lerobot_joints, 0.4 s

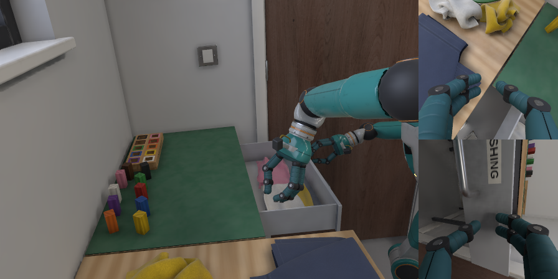R joints -17 17 6 108 72 -27 -59, 387 -307 743, 88 29 -37, 35 12 93, 22, tips 0 -20 146, 12 20 146, -12 19 147. L joints 96 68 -94 118 -116 83 36, 486 282 949, 38 35 -86, 76 -65 7, 22, tips 0 20 145, 12 -19 147, -12 -19 146. Torso joints 482. Base. Camera 413 980 1415, 28 -87 -41, -96 -26 -10
{"right_j1.pos": -17.4, "right_j2.pos": 17.1, "right_j3.pos": 5.8, "right_j4.pos": 107.7, "right_j5.pos": 72.2, "right_j6.pos": -27.4, "right_j7.pos": -58.6, "right_grip.pos": 18, "right_thumb_x.pos": 0.0, "right_thumb_y.pos": -20.4, "right_thumb_z.pos": 145.5, "right_index_x.pos": 11.5, "right_index_y.pos": 19.6, "right_index_z.pos": 146.5, "right_middle_x.pos": -11.5, "right_middle_y.pos": 18.7, "right_middle_z.pos": 146.6, "left_j1.pos": 96.1, "left_j2.pos": 67.8, "left_j3.pos": -94.1, "left_j4.pos": 117.6, "left_j5.pos": -116.3, "left_j6.pos": 82.8, "left_j7.pos": 35.8, "left_grip.pos": 18, "left_thumb_x.pos": 0.0, "left_thumb_y.pos": 20.5, "left_thumb_z.pos": 145.4, "left_index_x.pos": 11.5, "left_index_y.pos": -19.1, "left_index_z.pos": 146.5, "left_middle_x.pos": -11.5, "left_middle_y.pos": -18.9, "left_middle_z.pos": 146.4, "t1.pos": 482.1, "forward.pos": 0.0, "left.pos": 0.0, "turn_left.pos": 0.0}

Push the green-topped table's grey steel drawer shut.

{"right_j1.pos": -14.9, "right_j2.pos": 17.0, "right_j3.pos": 3.7, "right_j4.pos": 99.6, "right_j5.pos": 85.9, "right_j6.pos": -23.7, "right_j7.pos": -73.9, "right_grip.pos": 18, "right_thumb_x.pos": 0.0, "right_thumb_y.pos": -21.0, "right_thumb_z.pos": 146.1, "right_index_x.pos": 11.5, "right_index_y.pos": 20.0, "right_index_z.pos": 146.2, "right_middle_x.pos": -11.5, "right_middle_y.pos": 19.0, "right_middle_z.pos": 146.7, "left_j1.pos": 96.4, "left_j2.pos": 71.8, "left_j3.pos": -95.4, "left_j4.pos": 118.6, "left_j5.pos": -118.4, "left_j6.pos": 82.5, "left_j7.pos": 27.6, "left_grip.pos": 18, "left_thumb_x.pos": 0.0, "left_thumb_y.pos": 20.8, "left_thumb_z.pos": 145.5, "left_index_x.pos": 11.5, "left_index_y.pos": -18.7, "left_index_z.pos": 146.3, "left_middle_x.pos": -11.5, "left_middle_y.pos": -19.6, "left_middle_z.pos": 146.3, "t1.pos": 481.8, "forward.pos": 0.0, "left.pos": -0.1, "turn_left.pos": 0.0}
